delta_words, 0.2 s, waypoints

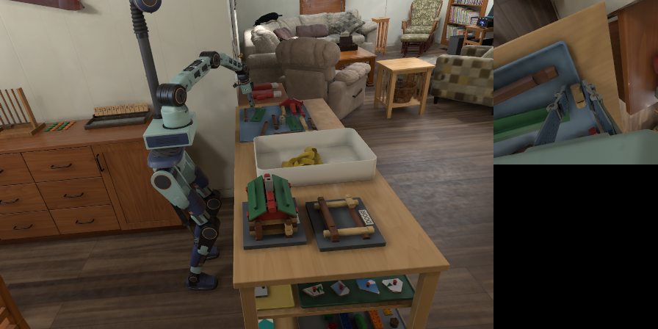R -26 730 2142, 19 96 19, 8 -21 97, 32. Base. Camera 764, -4 49 87, 100 9 0

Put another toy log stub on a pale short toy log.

R down 1 tipaway 0
